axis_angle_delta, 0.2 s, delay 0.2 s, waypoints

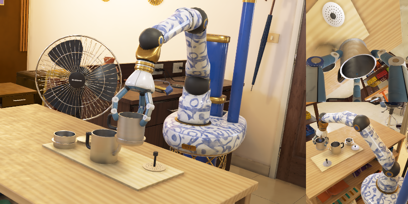R 675 -32 176, 34 -2 -94, 94 5 34, 77, tips 0 -47 146, 40 23 146, -41 23 146. Base. Camera 1831 441 512, -92 -33 -22, -35 93 10

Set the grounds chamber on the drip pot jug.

position: -4.4 -8.1 2.0; rotation: 0.00 0.00 -1.00 4.0; gripper: 6.3; thumb: 0.0 2.4 -0.5; index: -3.3 -1.6 -1.0; middle: 3.2 -1.8 -1.1
base: 0.0 0.0 0.0
